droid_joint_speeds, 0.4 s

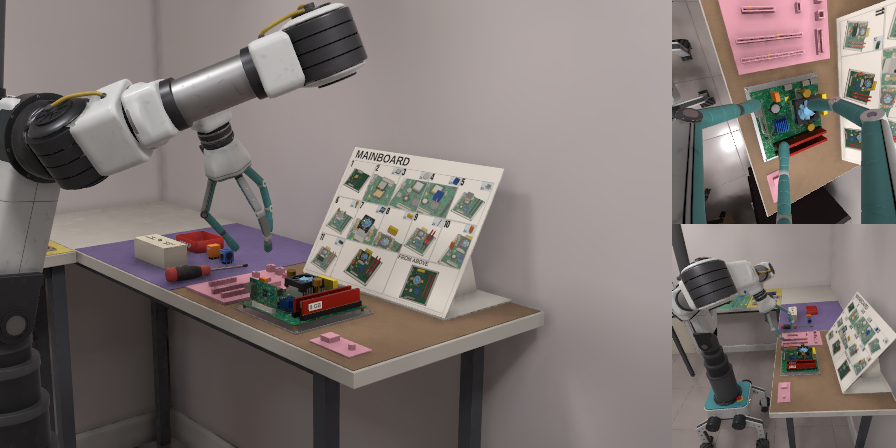R joints 129 49 -113 134 -96 75 -52, 441 -131 139, 40 1 -92, 67 -68 28, 70, tips 0 -41 200, 36 21 200, -36 21 200. Torso joints 271. Base. Camera -541 -1380 510, 67 71 -21, 73 -69 0

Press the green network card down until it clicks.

[-0.02, -0.20, 0.10, 0.27, -0.48, 0.16, 1.38, 0.60, 0.000, 0.000, 0.000, 0.000, 0.000, 0.000, 0.000, 0.000, 0.000, -0.002, 0.000, 0.000, 0.000]
